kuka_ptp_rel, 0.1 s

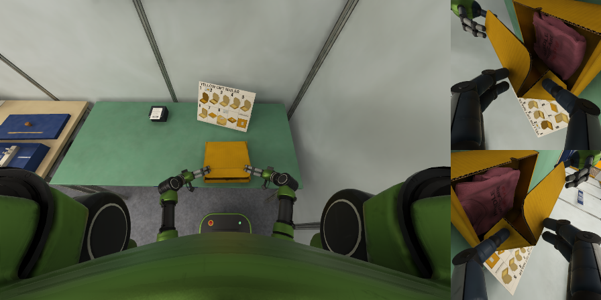R joints 19 -23 104 36 -58 -112, 413 -138 169, 45 84 -31, -32 48 82, 50, tips 0 -34 145, 12 33 146, -12 33 146. L joints 12 -27 106 31 -51 -102, 405 115 170, 50 -81 -31, 29 50 -82, 49, tips 0 33 144, 12 -33 146, -12 -33 146. Torso joints 806. Base. Head 0 62. Camera 95 0 993, 47 0 -88, 0 -100 0

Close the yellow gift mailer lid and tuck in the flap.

R: PTP_REL {A1 0.03, A2 -0.15, A3 -0.96, A4 0.80, A5 1.58, A6 -1.68}
R: GRIP(49.4)
L: PTP_REL {A1 0.03, A2 -0.10, A3 -1.15, A4 0.97, A5 1.75, A6 -1.74}
L: GRIP(49.4)
L: SET_thumb({thumb_x 0.0, thumb_y 0.0, thumb_z 0.9})
